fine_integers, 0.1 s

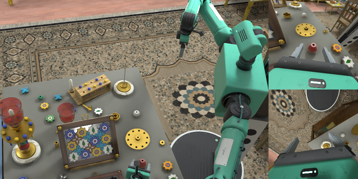R 355 -227 1127, 0 0 -100, 0 100 0, 110. L 484 427 875, -7 -86 -50, -100 9 0, 70. Base. Camera 503 1182 2298, 5 -66 -75, -99 -15 7
35471,-22706,112719,14,-31412,-49,11000,48361,42658,87468,14996,-16429,8713,7041,0,0,0

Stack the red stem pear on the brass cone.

35471,-22691,112722,14,-31415,-70,11000,48272,41984,86497,14992,-16427,8717,7041,0,-1,0
